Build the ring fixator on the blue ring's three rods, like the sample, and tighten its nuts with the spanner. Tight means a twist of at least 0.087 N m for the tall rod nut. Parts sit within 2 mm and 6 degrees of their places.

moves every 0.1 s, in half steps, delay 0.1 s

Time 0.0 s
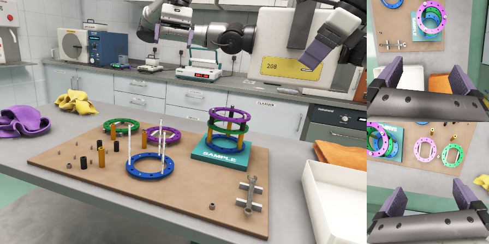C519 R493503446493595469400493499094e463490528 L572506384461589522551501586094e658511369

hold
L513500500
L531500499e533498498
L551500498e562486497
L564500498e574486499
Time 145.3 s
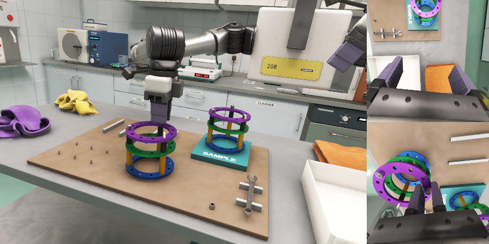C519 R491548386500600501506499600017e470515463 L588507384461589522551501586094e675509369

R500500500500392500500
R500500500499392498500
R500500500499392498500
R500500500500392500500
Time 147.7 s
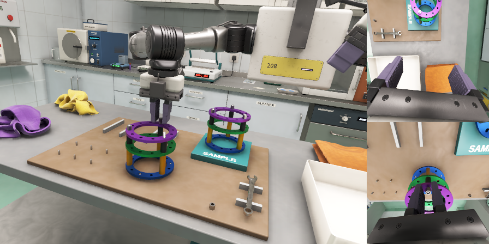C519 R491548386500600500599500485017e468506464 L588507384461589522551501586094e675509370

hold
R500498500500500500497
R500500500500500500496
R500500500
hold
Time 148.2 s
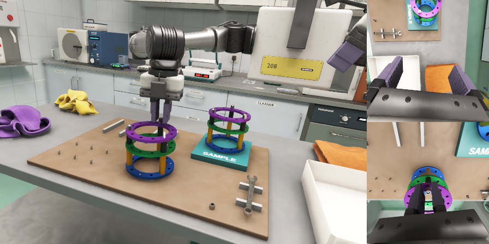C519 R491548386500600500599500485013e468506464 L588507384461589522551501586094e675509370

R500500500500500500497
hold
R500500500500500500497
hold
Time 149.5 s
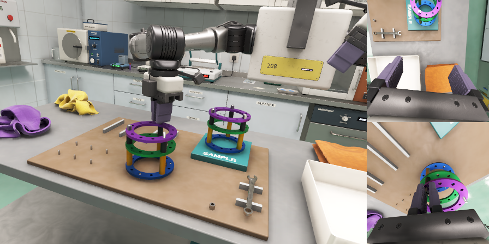C519 R491548386501600500547500412009e468508464 L588507384461589522551501586094e675509370

R500500500501608502500
R498500501500608500500
R498500501498608501500
R498500501500608500500e500502500
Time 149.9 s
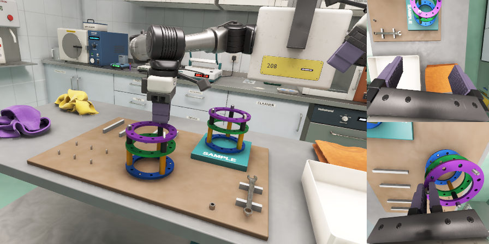C519 R491548386500600500470500405009e469510464 L588507384461589522551501586094e675509370

R500500500500608500500
R500500500501608502500
R500500500501608502500
R500500500500608500500
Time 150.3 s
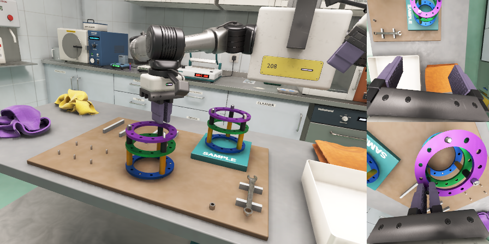C519 R491548386500600501410500456009e469511464 L588506384461589522551501586094e675509369

R498500501498608501500
R500500500499608503500
R500500500501608502500
R500500500500608500500
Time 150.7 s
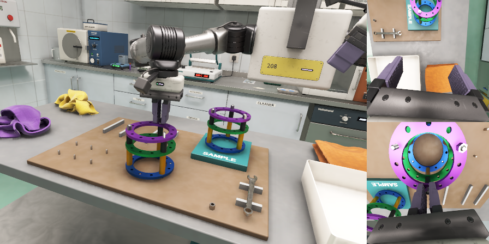C519 R491548386500600500406500534009e469513464 L588506384461589522551501586094e675509369

R500500500500608500500
R500500500500608500500e500502500
R500500500500606500500
R500500500500608500500
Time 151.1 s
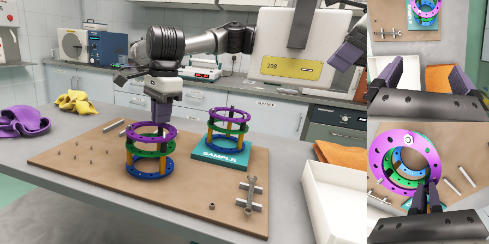C519 R491548386500600500459500591009e469514464 L588507384461589522551501586094e675509369

R500500500501608502500
R500500500501608502500
R500500500500608500500
R500500500498584501508
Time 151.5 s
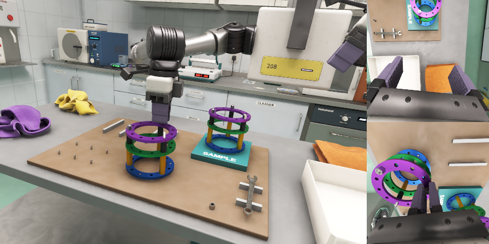C519 R491548386500600501538499593009e470516463 L588506384461589522551501586094e675509369

R500500500500542500500
hold
R500500500500500500500
hold
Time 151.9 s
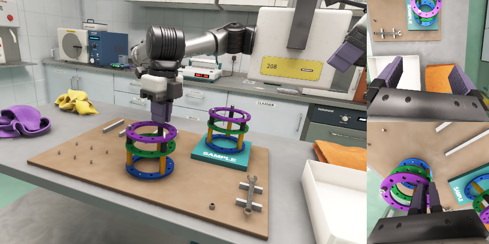C519 R491548386500600500562499578017e470517463 L588506384461589522551501586094e675509369

hold
R498500501500476500500
R498500501500434500500
R500500500500402500500
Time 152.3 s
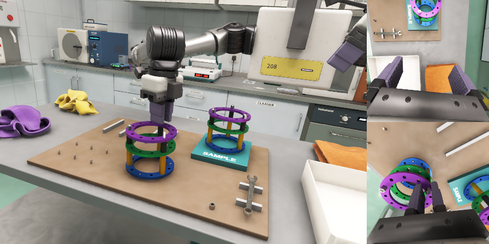C519 R491548386500600500551500586017e470516463 L588507384461589522551501586094e675509369

R500500500500392500500
R499498498500392500500
R500500500500392500500
R500500500500392500500
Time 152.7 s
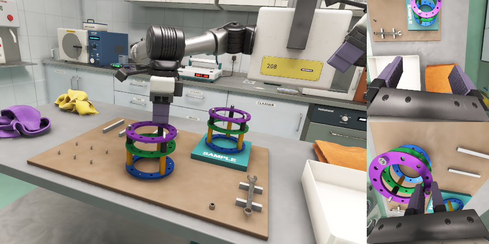C519 R491548386500600500475500597017e470514464 L588507384461589522551501586094e675509369

R500500500500392500500
R502500499500392500500
R502500499502392499500
R500500500502392499500
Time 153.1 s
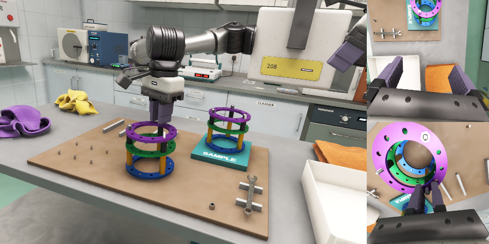C519 R491548386500600500413500549017e469512464 L588507384461589522551501586094e675509369

R500500500500392500500
R500498500499392498500
R500500500500392500500
R498500501500392500500
